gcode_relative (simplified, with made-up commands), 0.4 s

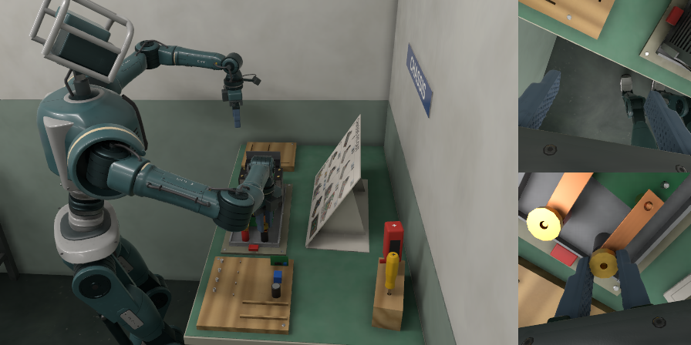R 459 -144 55, 0 1 -100, 92 40 0, 24. L 524 298 214, 0 0 -100, -24 -97 0, 84. Base. Camera 44 -1335 995, 28 81 -51, 94 -35 -4

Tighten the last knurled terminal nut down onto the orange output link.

T1 G91 G1 X-1.2 Y-0.2 Z-0.2 A0.1 B0.0 C-50.2 S0.0
